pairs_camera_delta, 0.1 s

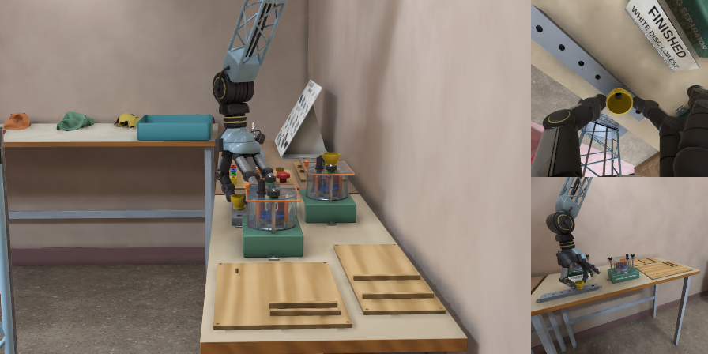R -69 45 1945, 5 99 14, 68 7 -72, 39, tips 0 -32 176, 30 114 165, 0 30 177, -30 115 165. Camera 484, 0 -98 -20

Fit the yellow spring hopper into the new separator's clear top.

position x=+1 y=-23 z=-7 grip=-15 thumb thumb_x=+0 thumb_y=+18 thumb_z=-5 index index_x=+0 index_y=-8 index_z=+5 middle middle_x=+0 middle_y=-25 middle_z=-8 ring ring_x=+0 ring_y=-8 ring_z=+5
